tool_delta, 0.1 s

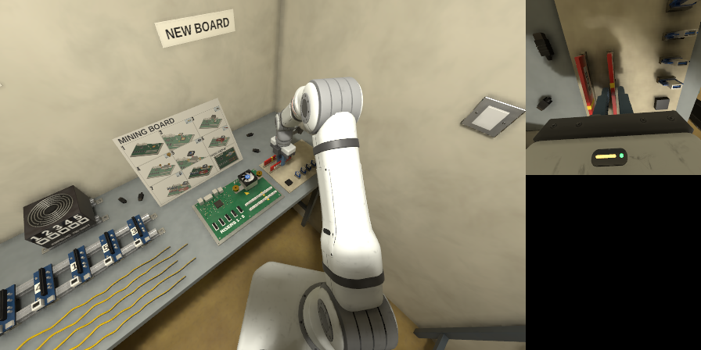R 86 666 624, 0 100 0, 64 0 -77, 16. Base. Head 11 51. Camera 694, 0 78 63, 100 0 0

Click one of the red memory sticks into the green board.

R500499500500500500485 B500500500
